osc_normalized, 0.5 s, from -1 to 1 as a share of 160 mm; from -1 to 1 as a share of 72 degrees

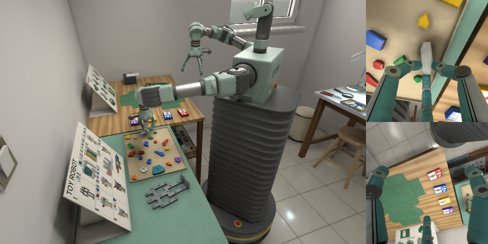R 441 -102 310, 0 0 -100, 0 100 0, 142, tips 0 -82 147, 71 41 147, -71 41 147. L 533 305 34, 0 0 -100, 99 11 0, 20, tips 0 18 147, 16 -9 147, -14 -9 147. Base. Camera -230 1049 748, 47 -70 -54, -83 -55 -1

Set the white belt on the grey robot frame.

[0.000, -0.002, 0.000, 0.000, 0.000, 0.000, -1.00, 0.000, 0.000, 0.000, 0.000, 0.000, 0.000, 0.000, 0.000, 0.000, -0.248, 0.189, 0.265, -0.001, 0.000, -0.144, 0.93, 0.000, 0.000, 0.000, 0.000, 0.000, 0.000, 0.000, 0.000, 0.000, 0.000, 0.000, 0.000]
